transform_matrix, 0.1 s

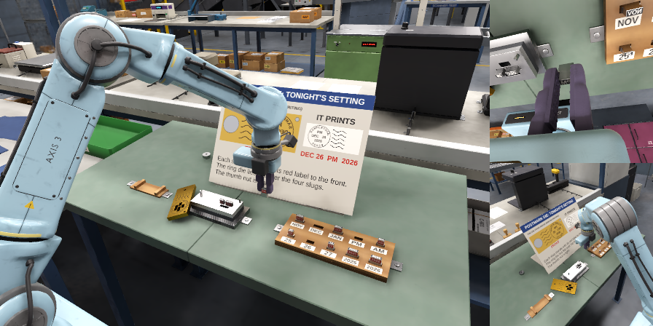R 554 -188 104, 0 0 -100, 0 -100 0, 12. Base. Camera -10 -473 542, 74 45 -51, 49 -87 -6
matrix: 1.000 0.002 0.002 0.554 0.002 -1.000 -0.002 -0.188 0.002 0.002 -1.000 0.104; gripper: 0.012
base: 0.000 0.000 0.000

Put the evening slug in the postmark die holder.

matrix: 1.000 -0.004 -0.005 0.549 -0.004 -1.000 -0.002 -0.136 -0.005 0.002 -1.000 0.104; gripper: 0.008
